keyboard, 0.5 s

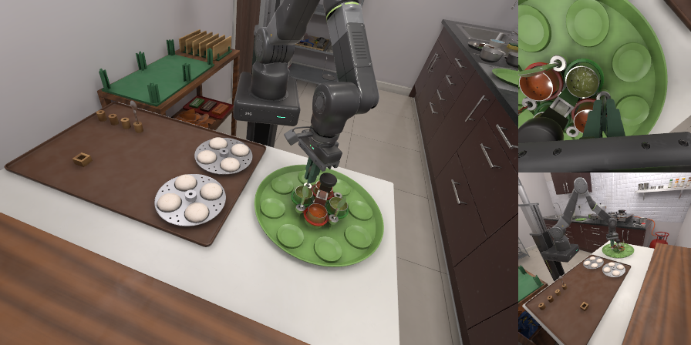R 186 480 524, 0 100 0, -43 0 90, 5. Base. Camera 552, 7 67 74, 100 -10 0

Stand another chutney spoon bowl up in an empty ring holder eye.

> a1 f1 z17
